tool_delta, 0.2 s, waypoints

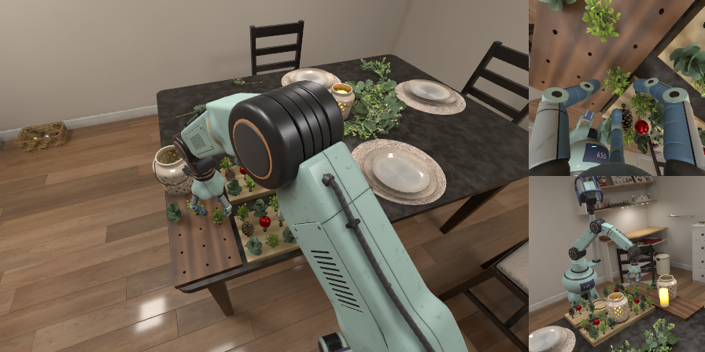R -149 621 425, 7 100 -4, 91 -5 40, 55, tips 0 -36 147, 31 18 147, -31 18 146. Base. Head -18 48. Camera 737, 0 74 67, 100 0 0

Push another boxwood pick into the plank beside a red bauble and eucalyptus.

R503498525500500500499t500500500i500500500m500501500
